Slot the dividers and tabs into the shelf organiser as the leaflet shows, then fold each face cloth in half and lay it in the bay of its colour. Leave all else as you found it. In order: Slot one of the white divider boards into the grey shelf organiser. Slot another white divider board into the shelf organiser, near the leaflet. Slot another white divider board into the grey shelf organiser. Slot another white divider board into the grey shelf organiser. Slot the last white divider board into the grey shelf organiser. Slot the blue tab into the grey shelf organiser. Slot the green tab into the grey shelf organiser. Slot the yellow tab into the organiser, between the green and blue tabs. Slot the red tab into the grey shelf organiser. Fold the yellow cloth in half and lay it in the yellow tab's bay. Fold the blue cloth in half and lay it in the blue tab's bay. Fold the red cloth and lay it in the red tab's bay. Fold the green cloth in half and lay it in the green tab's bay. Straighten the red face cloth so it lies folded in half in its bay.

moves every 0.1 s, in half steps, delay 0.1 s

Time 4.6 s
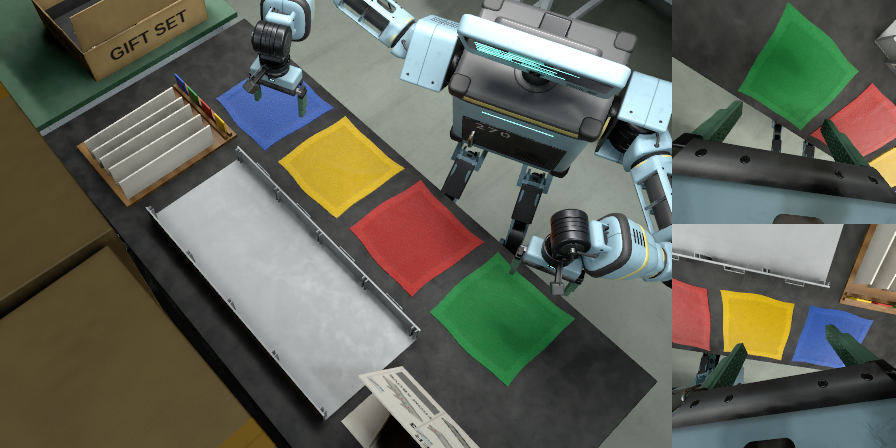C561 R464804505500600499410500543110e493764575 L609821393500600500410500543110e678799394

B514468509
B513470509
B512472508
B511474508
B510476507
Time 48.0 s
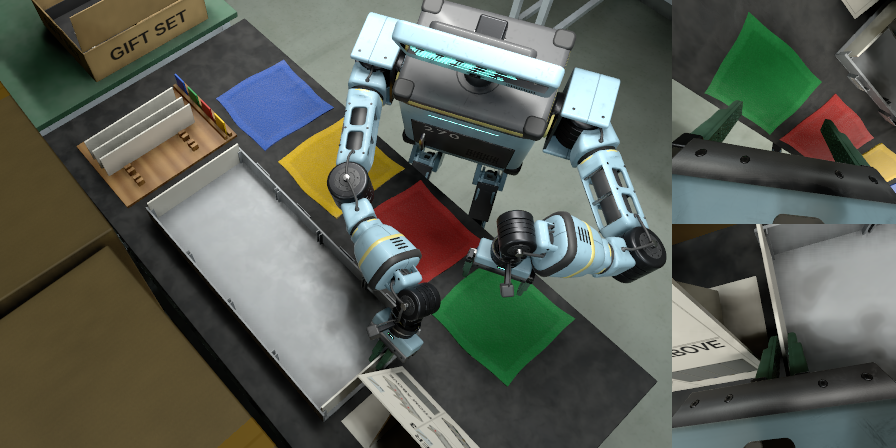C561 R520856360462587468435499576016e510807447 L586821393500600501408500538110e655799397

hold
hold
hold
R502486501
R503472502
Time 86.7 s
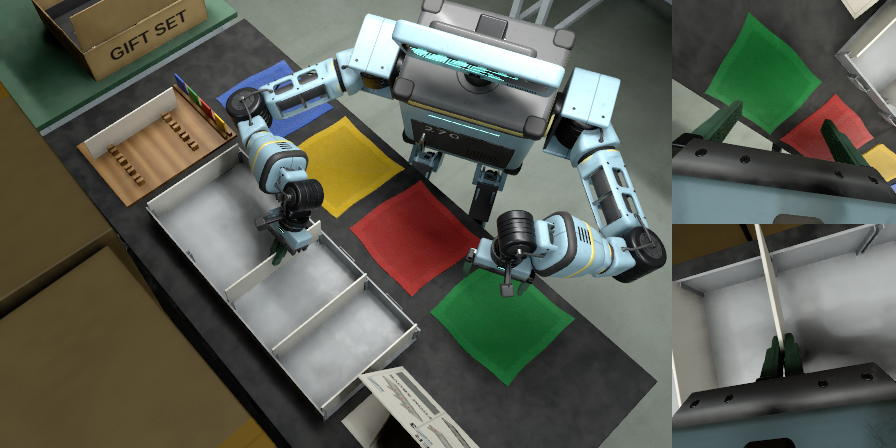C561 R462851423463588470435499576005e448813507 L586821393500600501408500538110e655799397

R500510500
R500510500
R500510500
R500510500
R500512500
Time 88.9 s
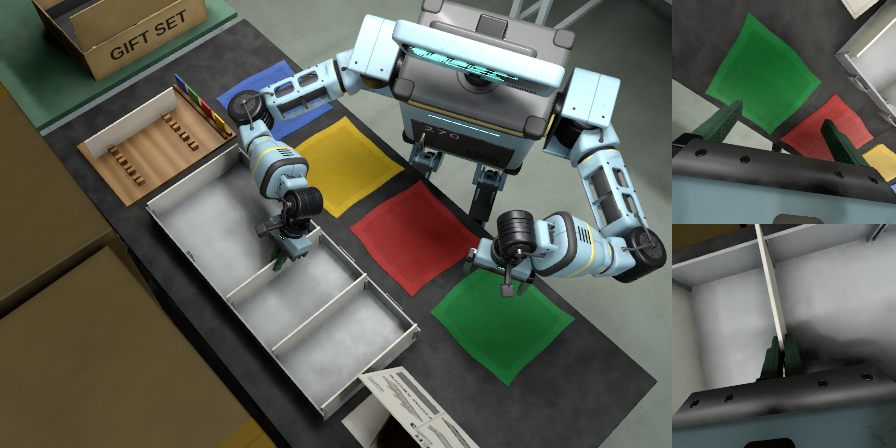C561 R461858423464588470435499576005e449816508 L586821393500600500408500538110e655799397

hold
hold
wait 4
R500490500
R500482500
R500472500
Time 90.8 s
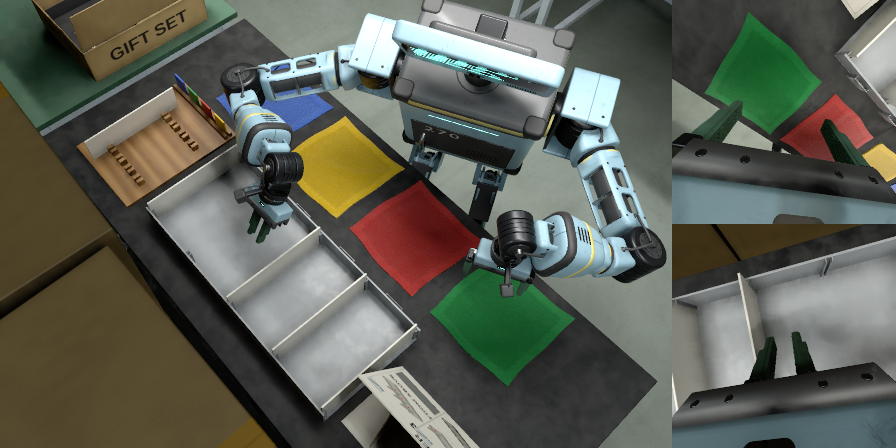C561 R448839439464588470435500576023e444803529 L586821393500600501408500538110e655799397

R434502571
R434500571
R436500572502498501500
R436500572
R436500572
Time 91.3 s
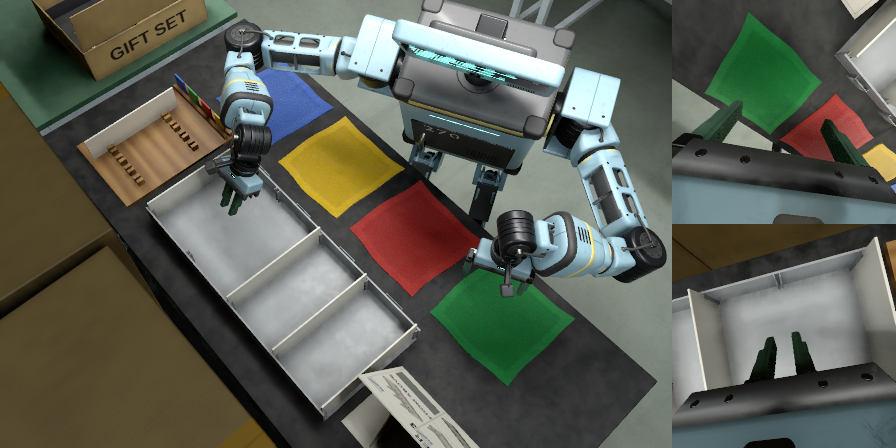C561 R431839458464588470435499576023e447793553 L586821393500600501408500538110e655799397

R434500571
R434500571e527468559
R436500572
R437500570
R437502570
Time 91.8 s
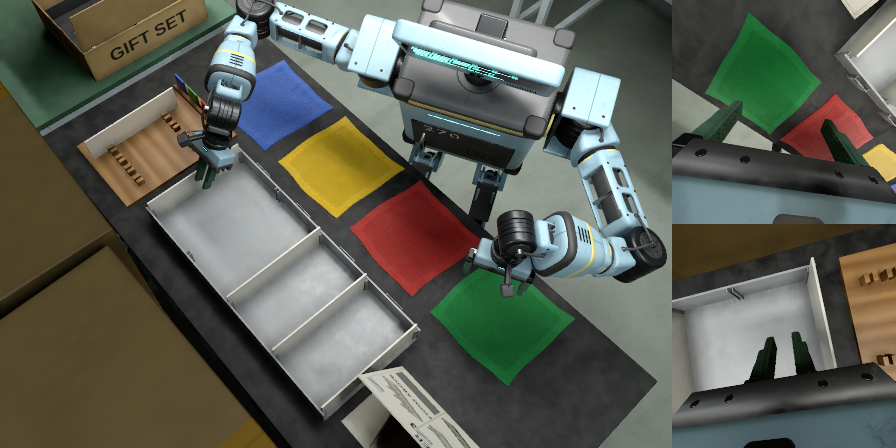C561 R413839478464588469435500576023e455783569 L586821393500600501408500538110e655799397

R436500572
R436500572501498498500
R434500571e517494524
R436500569e512500517
R437500570e509498512
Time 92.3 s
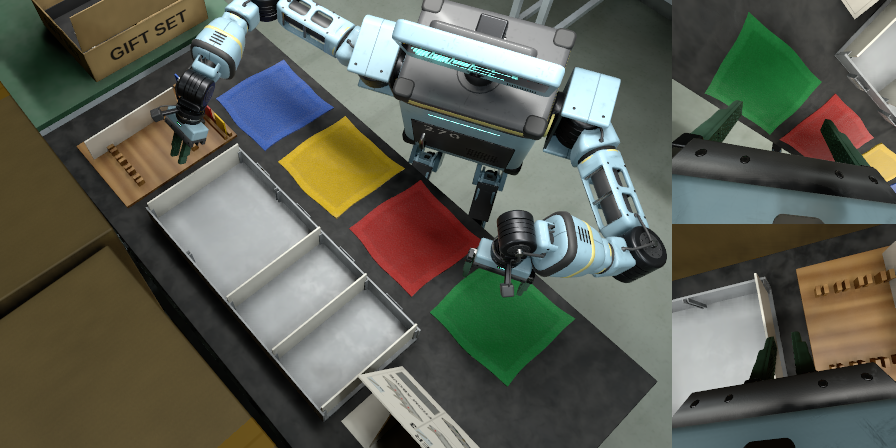C561 R395839498464588469434500575023e460780576 L586821393500600501408500538110e655799397

R436500572e507502511
R436500572
R436500569
R436500569
R437504570
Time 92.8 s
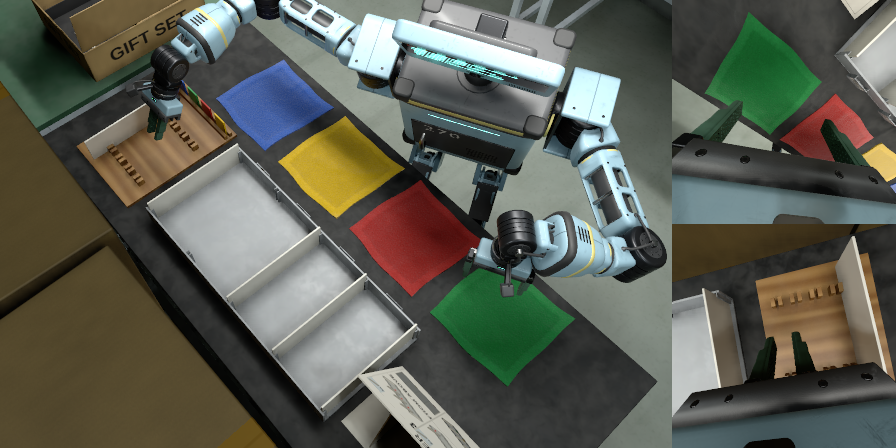C561 R378839517464588469434500575023e460782576 L586821393500600500408500538110e655799397

R437504570500500500500
R436506569
R437510567
R450522554
R465532538
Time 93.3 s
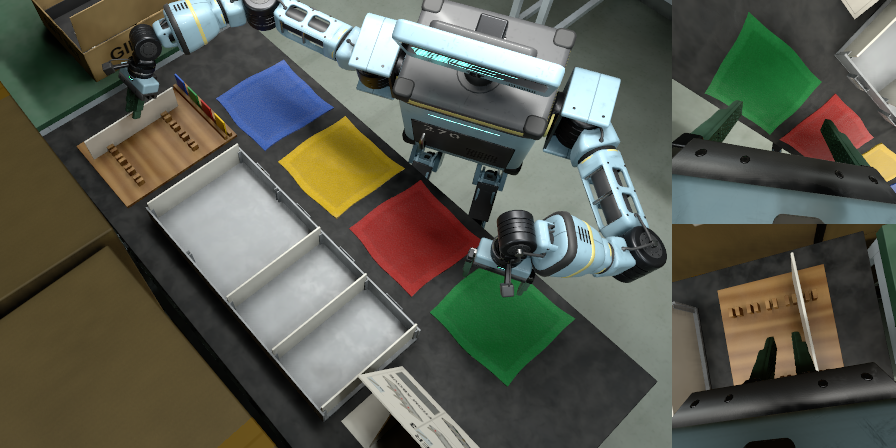C561 R361841536464588469434500575023e454787569 L586821393500600500408500538110e655799397

R481544521
R492550507
R497548500500500500500
R500542500
R502530501
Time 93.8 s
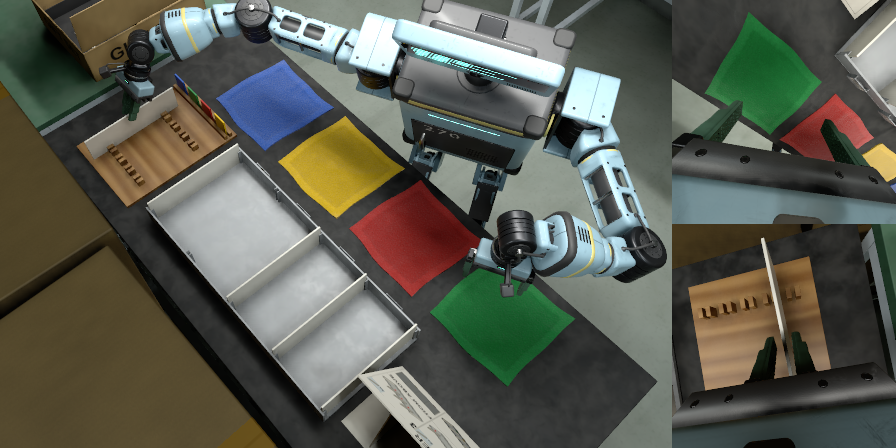C561 R357853540464588469434500575023e452791564 L586821393500600501408500538110e655799397

R500520500
R501510498
R501504498
hold
hold
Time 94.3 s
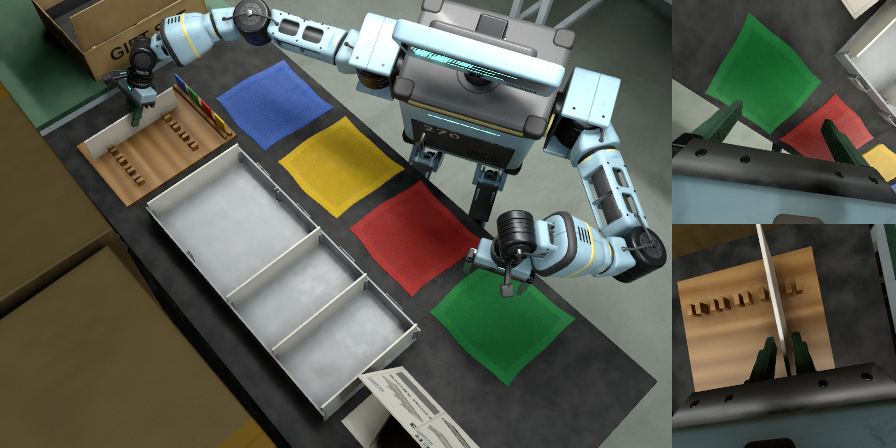C561 R358857540464588469434500575023e452792564 L586821393500600501408500538110e655799397

R500500500500500500477
hold
hold
hold
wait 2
R500492500
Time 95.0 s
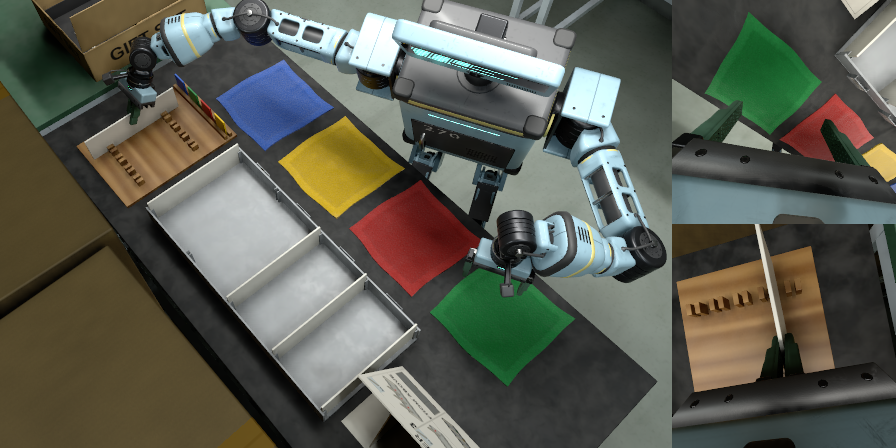C561 R358857540464588469434500575005e452792564 L586821393500600501408500538110e655799397

R500484500
R500474500
R500466500
R502456501
R503448500
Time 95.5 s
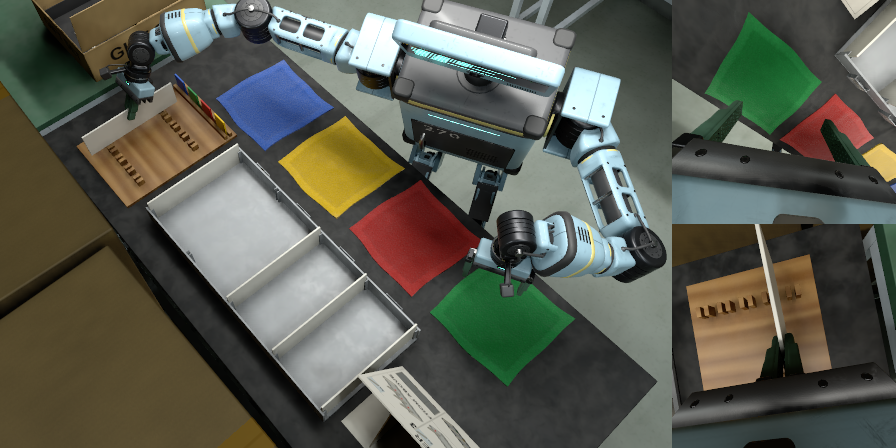C561 R358849540464588469434500575005e453790566 L586821393500600501408500538110e655799397

R505438497
R508432493
R512430491
R517436485e512490517
R529456469e519490525
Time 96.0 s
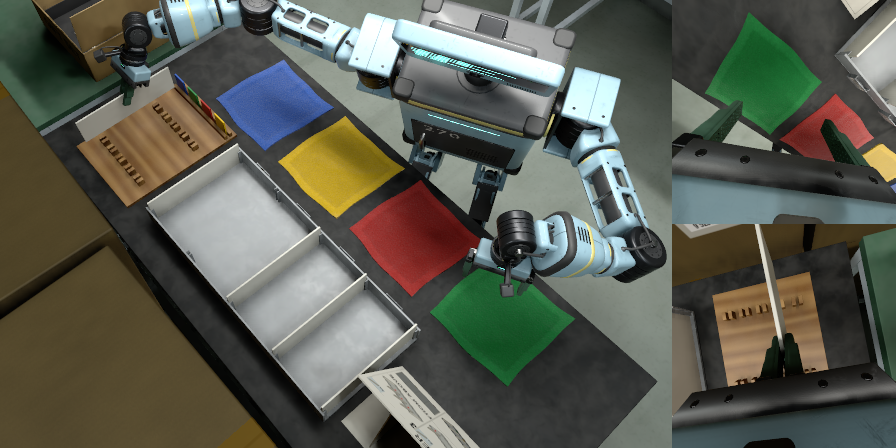C561 R361832538464588469434500575005e455786570 L586821393500600501408500538110e655799397

R544478453500502500500e519488530
R553492445e522482530
R555496444501500498500e518482522
R555500444
R556500442
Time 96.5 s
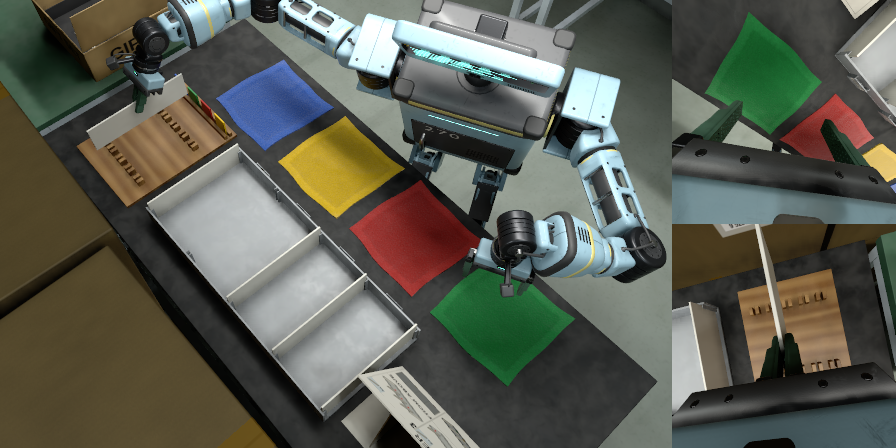C561 R374829523464589470435499576005e460782576 L586821393500600501408500538110e655799397

R557500443501500498500
R556500445
R555498444
R555498444500500497500
R556498442
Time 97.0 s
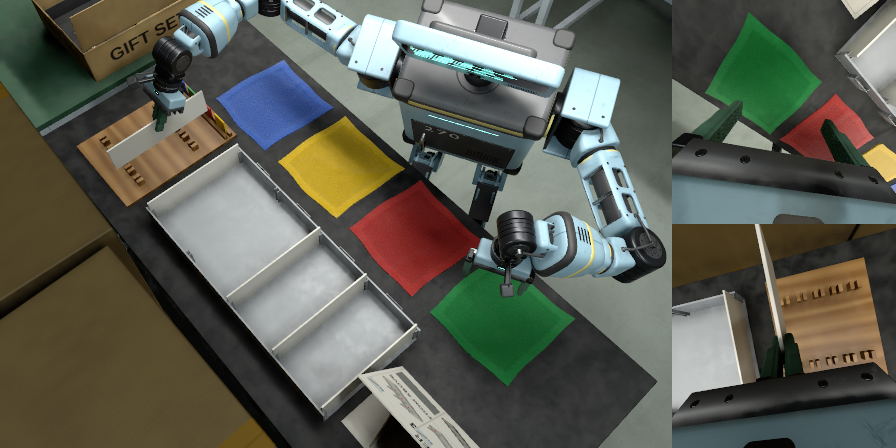C561 R389829508466589471435500576005e461779578 L586821393500600501408500538110e655799397

R556500442501500498500
R555500444e490508490
R556500442
R554500441
R554502441
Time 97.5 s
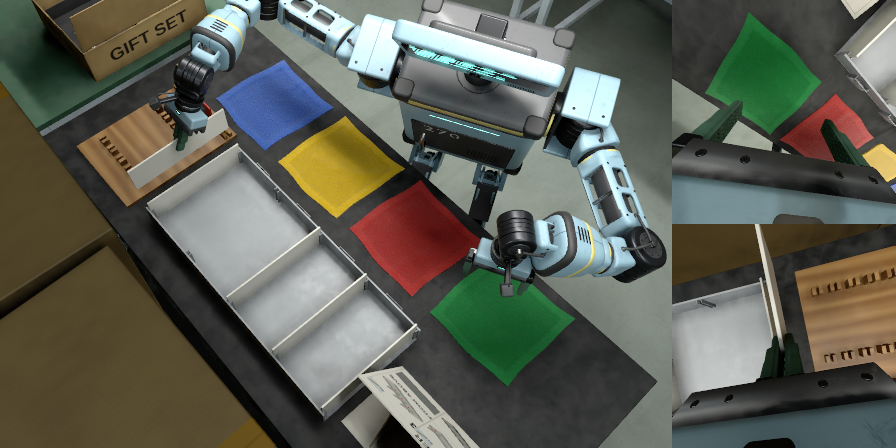C561 R404829492466590472435499576005e459780574 L586821393500600500408500538110e655799397

R554502441
R553502440
R553502440
R553502440
R551502441498502499500
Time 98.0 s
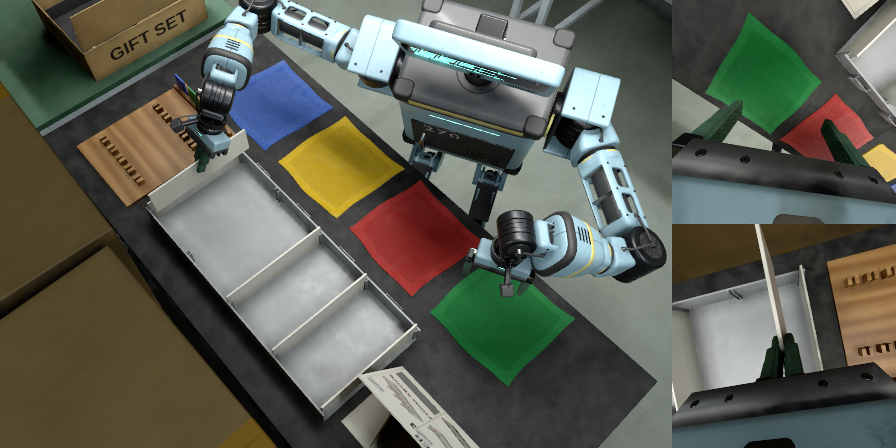C561 R419830475466590472435499576005e452785565 L586821393500600501408500538110e655799397

R551504441
R547506443
R544512448
R535522459
R529530469
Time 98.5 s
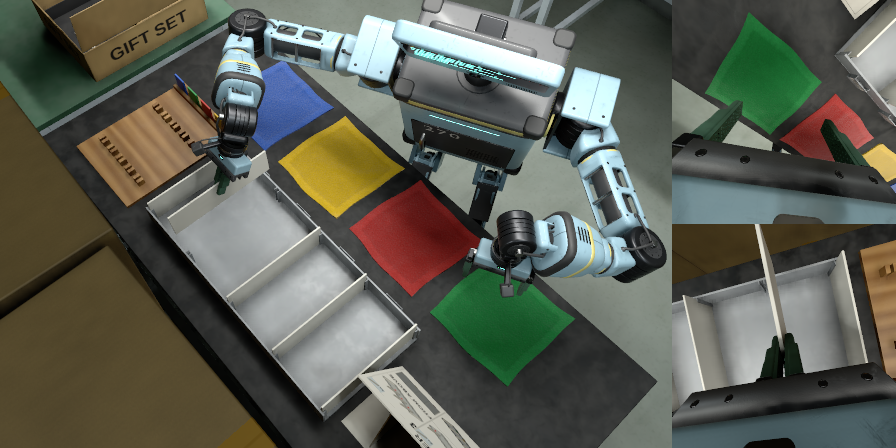C561 R431833460467590472436500577005e447793551 L586821393500600501408500538110e655799397

R523532477
R515528484
R509522489
R506516492
R502510497
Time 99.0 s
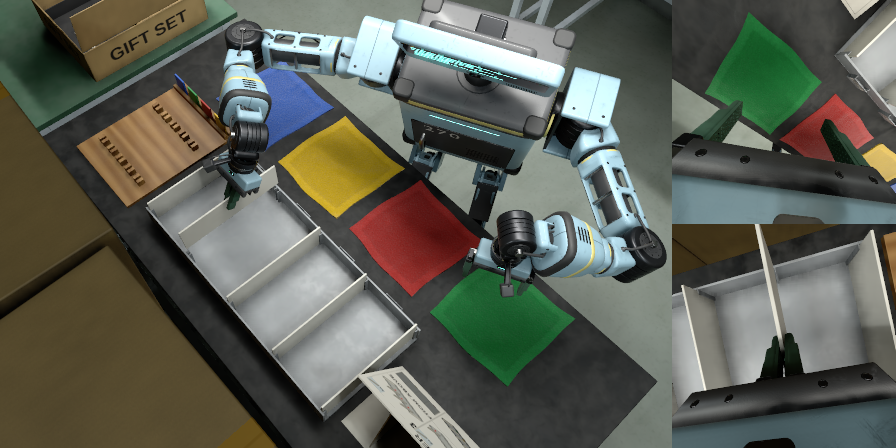C561 R434840456467590472435500576005e446796547 L586821393500600501408500538110e655799397

hold
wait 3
R500500500
R500504500
R500508500
R499510502
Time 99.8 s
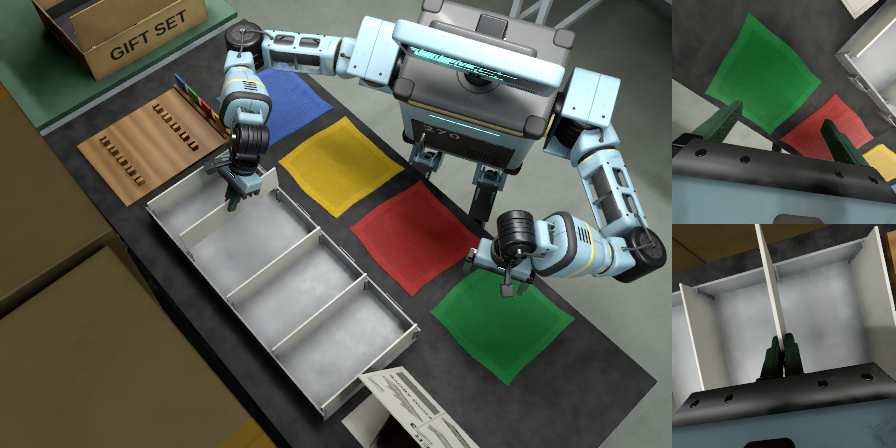C561 R434841456467590472435500576005e446797547 L586821393500600501408500538110e655799397

R499510502
R500510500
R500510500
R500508500
R500508500
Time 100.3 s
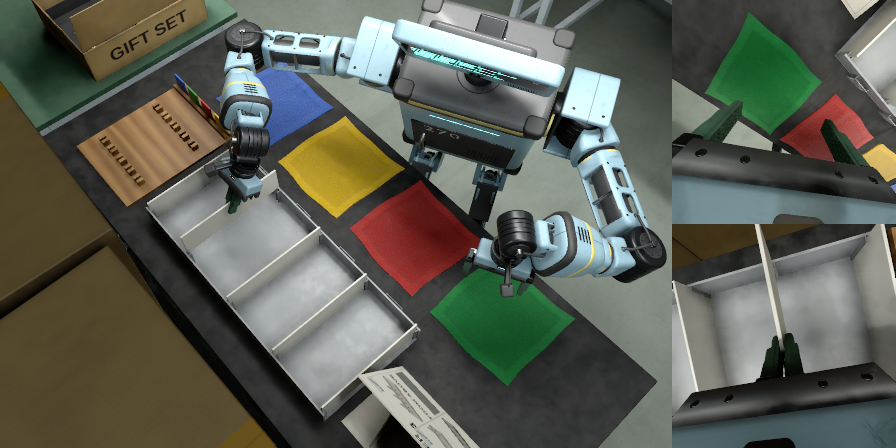C561 R434844456467590472435500576005e446797547 L586821393500600501408500538110e655799397

R500506500
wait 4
R500500500
R498500499
hold
R498500499
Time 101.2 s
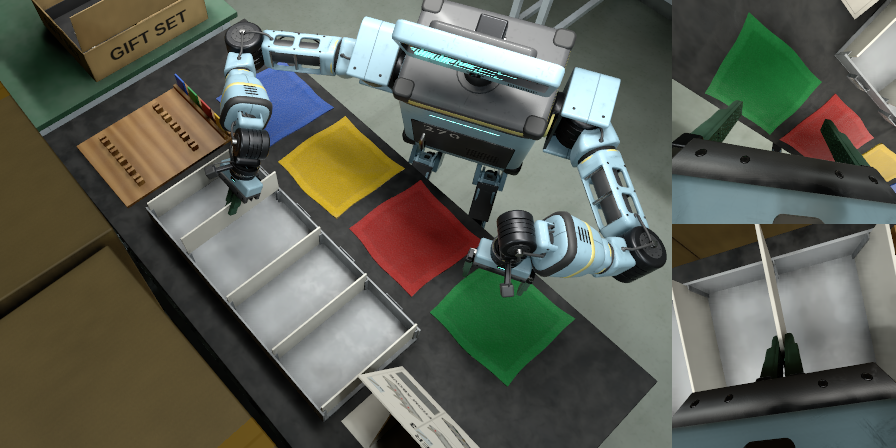C561 R434845456467590472435500576005e446797547 L586821393500600501408500538110e655799397

R498500499
R498500499
R498500499
R498500499
R497498498
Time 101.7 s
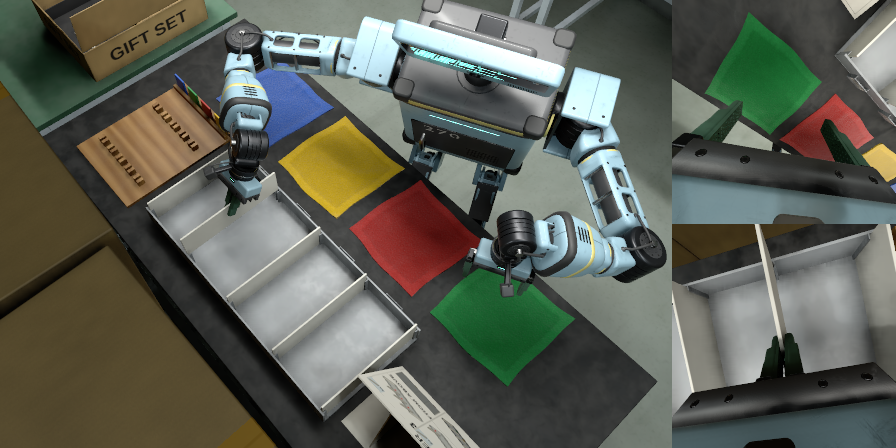C561 R434845456467590472435500576005e446797547 L586821393500600501408500538110e655799397

R500500500
hold
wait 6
R500500500
R502502501499500502500
R502504501
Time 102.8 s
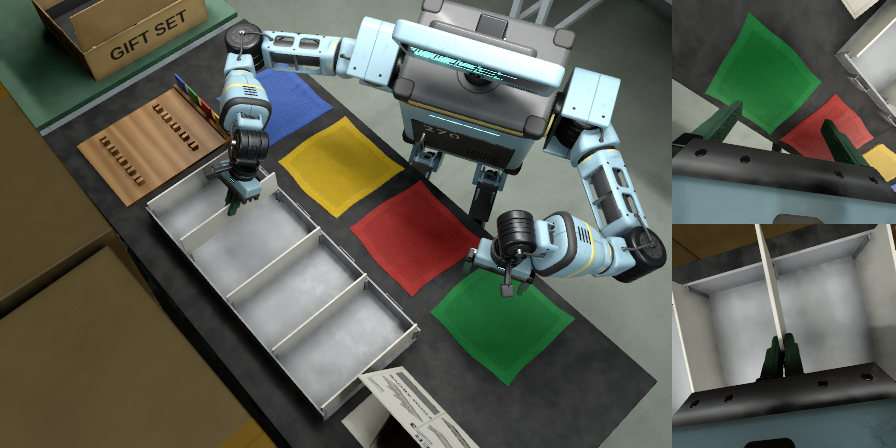C561 R434845456467590472435500576005e446797547 L586821393500600501408500538110e655799397

R502504501499500502500
hold
R500502500499500502500
R500504500
R502504501499500502500
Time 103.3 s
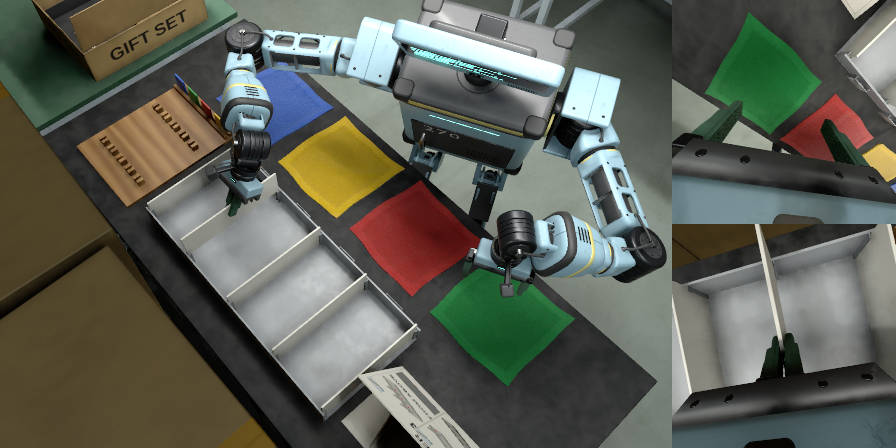C561 R434846456465589471435500576005e446797548 L586821393500600501408500538110e655799397

R502504501
hold
R500504500
R500504500
R500504500499500502500
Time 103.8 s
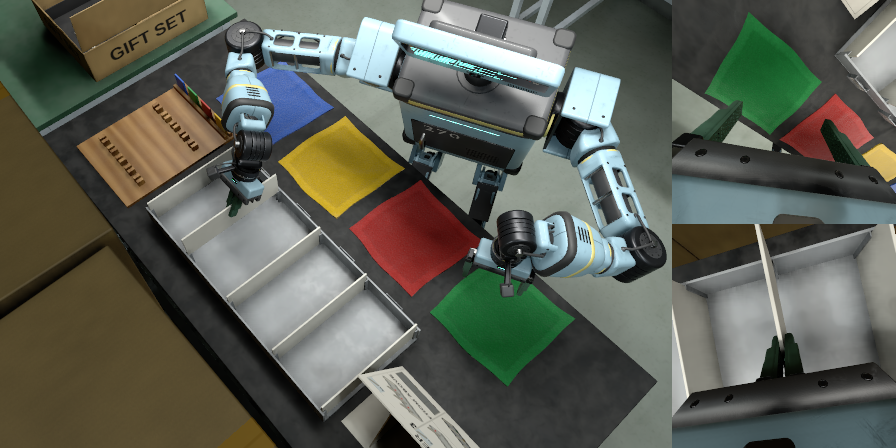C561 R434848456465589471435500576005e446797548 L586821393500600501408500538110e655799397

R502504501
hold
hold
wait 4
R500502500
R500504500
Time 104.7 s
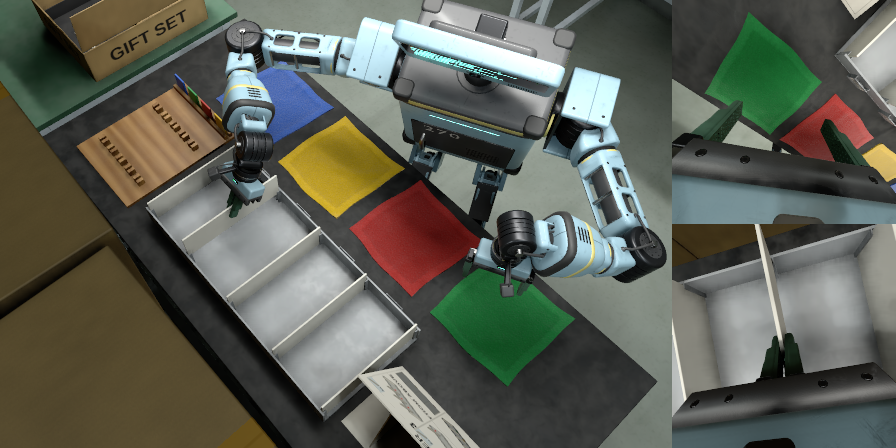C561 R434848456464588470435500576005e446797548 L586821393500600501408500538110e655799397

R500508500
R500510500
R500510500
R500510500
R500510500
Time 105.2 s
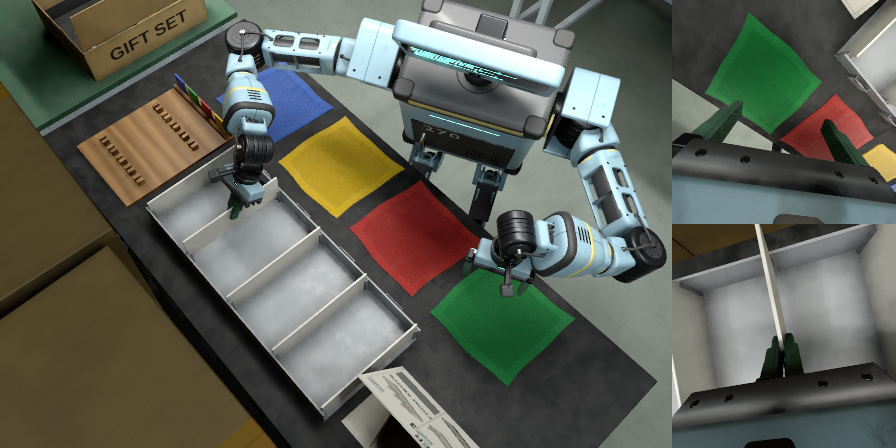C561 R434851456464589470435500576005e446798548 L586821393500600501408500538110e655799397

R500510500
R500510500
R500510500
R500512500
R500512500
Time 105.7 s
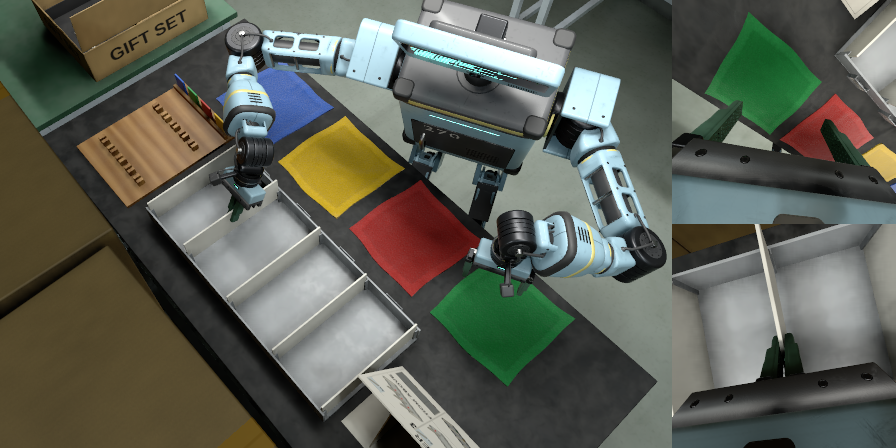C561 R434854456464588470435500576005e446798548 L586821393500600501408500538110e655799397

R500510500
R502510501
R502510501
R500510500
R500510500
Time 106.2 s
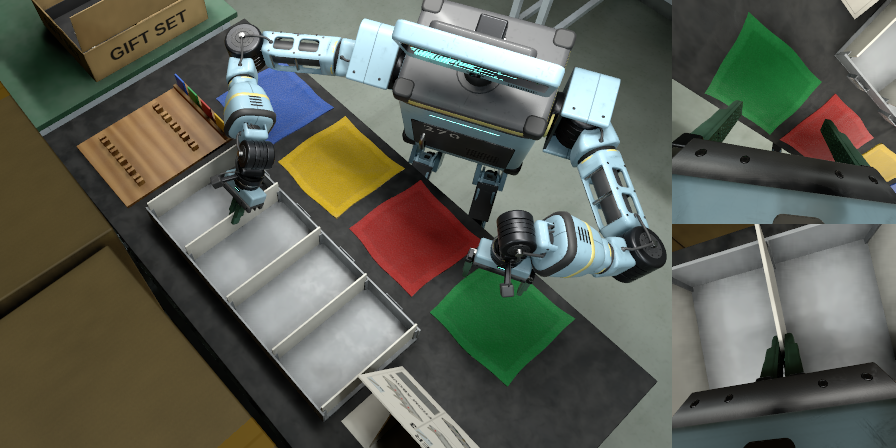C561 R434857456464588470435500576005e446799548 L586821393500600501408500538110e655799397

R500510500
R500510500
R500512500
R500514500
R498500499
hold
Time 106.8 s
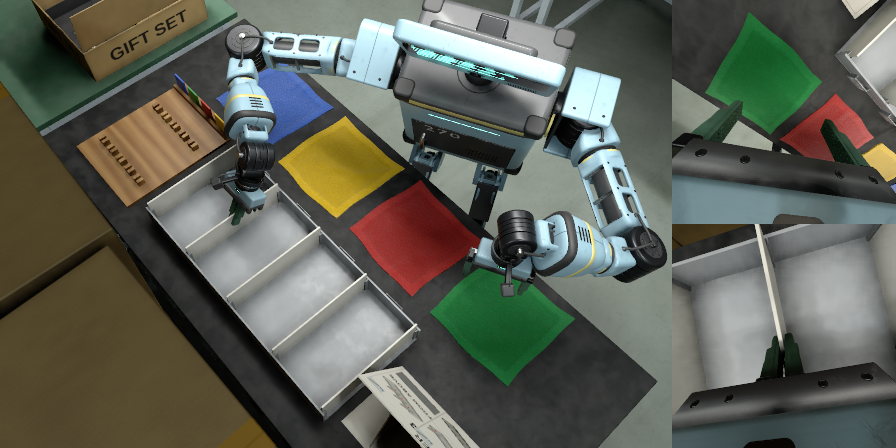C561 R434858456464588470435500576005e446799548 L586821393500600500408500538110e655799397

hold
hold
hold
hold
R500502500500500500515
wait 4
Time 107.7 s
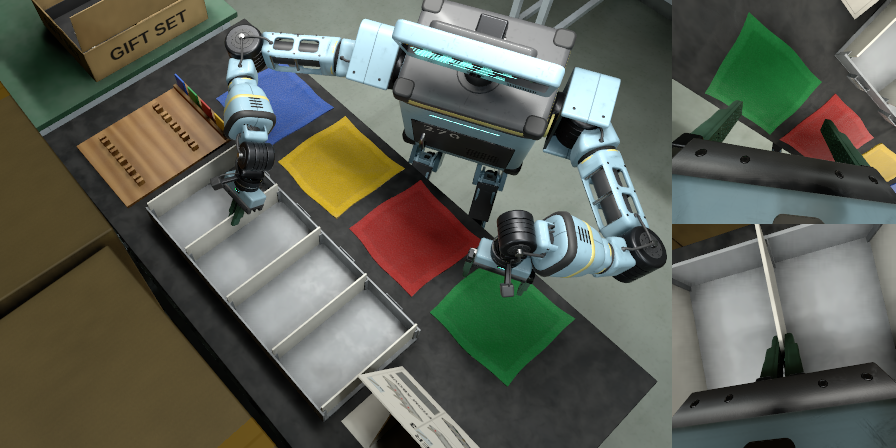C561 R434858456464588470435500576005e446799548 L586821393500600500408500538110e655799397

hold
hold
hold
hold
hold
R500488500
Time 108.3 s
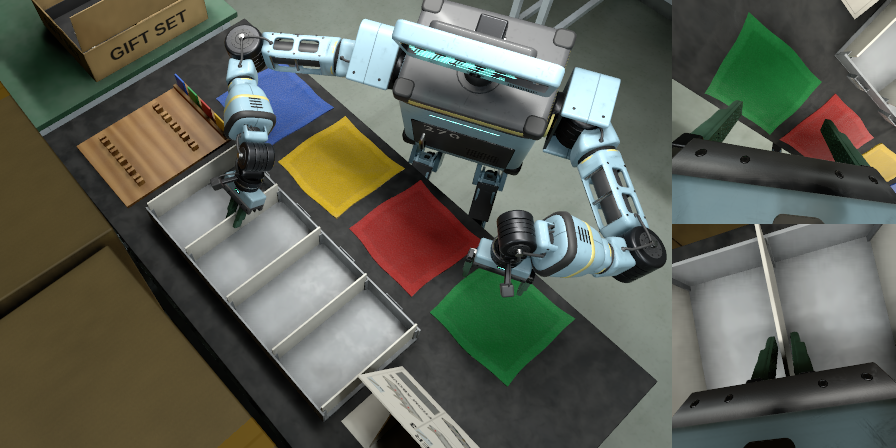C561 R434858456464588470435500576020e446799548 L586821393500600501408500538110e655799397

R500474500
R500460500
R500452503500500500503
R498442506
R495440516501496498505
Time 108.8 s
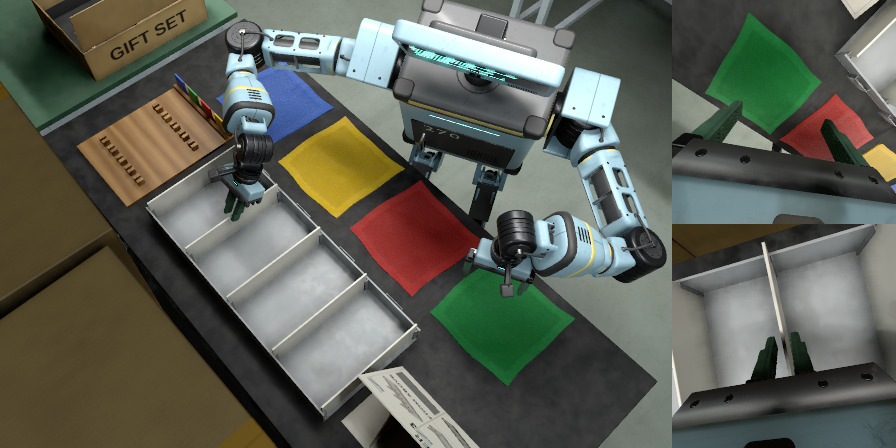C561 R434847457464588470435500576023e446796549 L586821393500600501408500538110e655799397

R488456541505486497500
R481476569508476493504
R479486582509472492500
R478490587509472492500
R477494584509470495500e542450566
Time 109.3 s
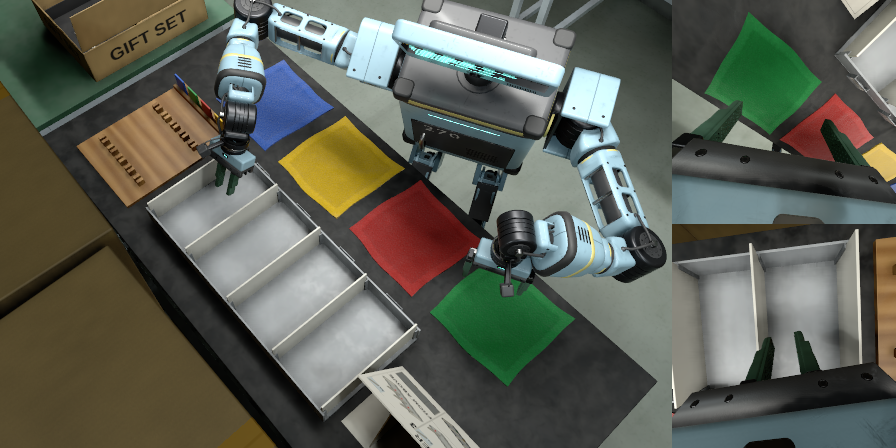C561 R429839474475592469421499562029e454781566 L586821393500600501408500538110e655799397

R474496579508470496500
R473498573510470497500
R473500573511468499503
R473500573512468501500
R472502572512468501500
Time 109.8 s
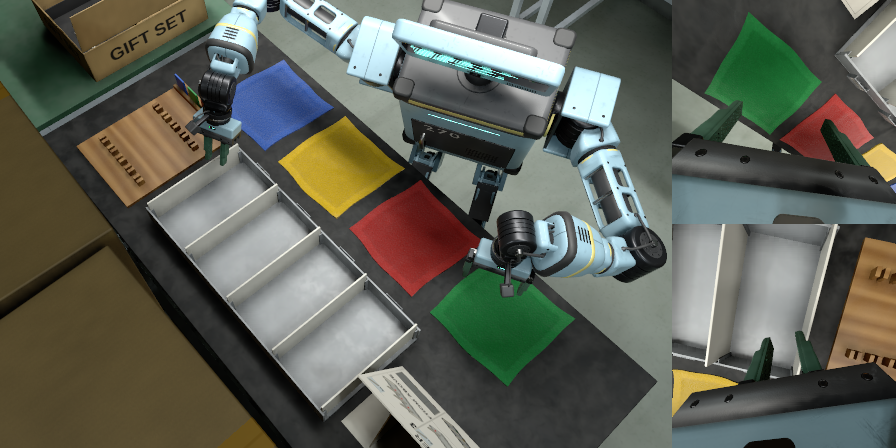C561 R422839495485595472407496537032e463773578 L586821393500600501408500538110e655799398

R473502570510468500500
R472500572510468500500e518500519
R472500572512470501500e516504518
R473500573512470501503
R472500572510468500500
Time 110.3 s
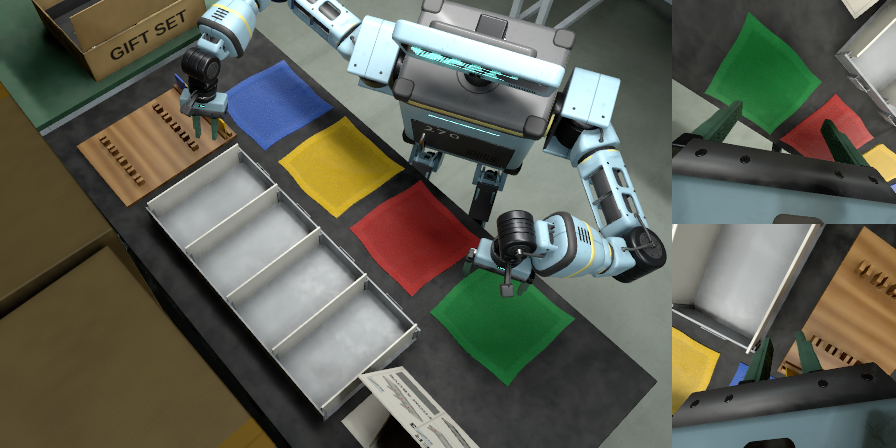C561 R415839515492597477401493508035e469772584 L586821393500600501408500538110e655799397

R472500572511468499500
R472502572513470500500
R472500572512470501500
R472500572510470500500
R472500572510470500503
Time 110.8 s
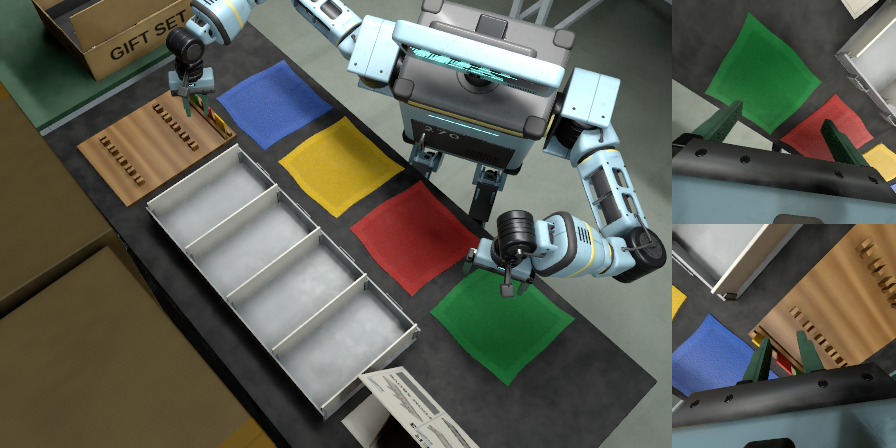C561 R408839535497599485403494478035e470772586 L586821393500600501408500538110e655799397

R472500572510468500500
R472500572510468500500
R472500572510470500500
R472500572512470501500
R470502571512470501500
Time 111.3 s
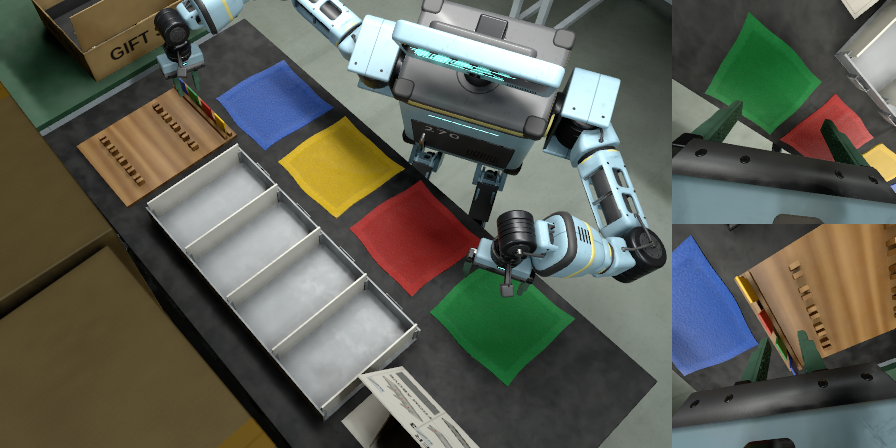C561 R400839554500600494413497451038e470773586 L586821393500600501408500538110e655799397

R470502571510470500500
R468510566507476501500
R466518560504486501500
R467524548503494500500
R472524539
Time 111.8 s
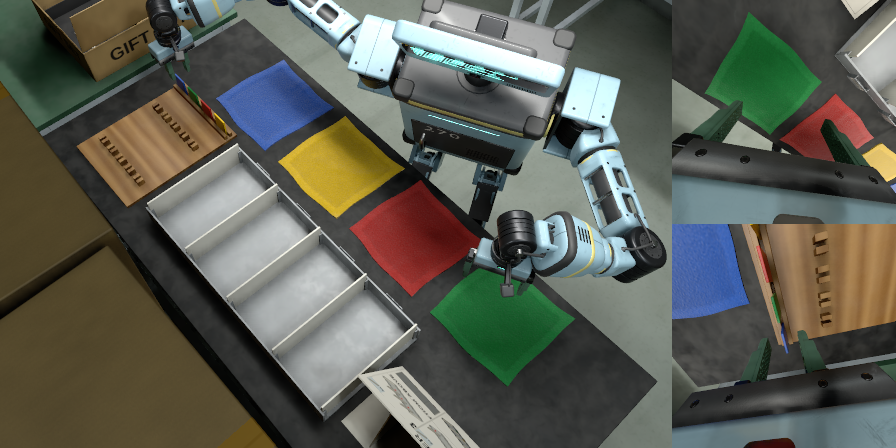C561 R391843571500600500423500436038e466777583 L586821393500600501408500538110e655799397

R478520528
R485514519
R493508509
hold
hold
